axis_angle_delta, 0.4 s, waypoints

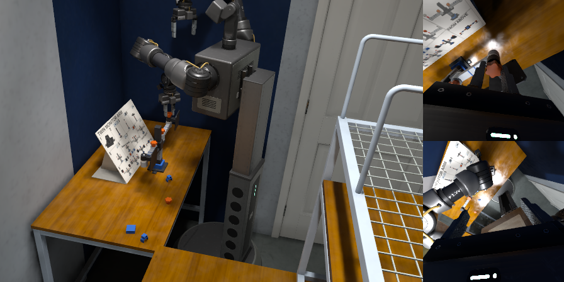R 330 -81 1481, 0 0 -100, -40 -92 0, 110. L 398 -71 1024, 0 0 -100, -52 -86 0, 32. Base. Camera -619 1626 2013, 35 -79 -50, -89 -44 7

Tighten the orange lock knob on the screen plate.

right position: 0.0 0.0 0.0
left position: 0.0 0.0 0.0; rotation: 0.00 0.00 -1.00 53.1; gripper: 0.0
base: 0.0 0.0 0.0
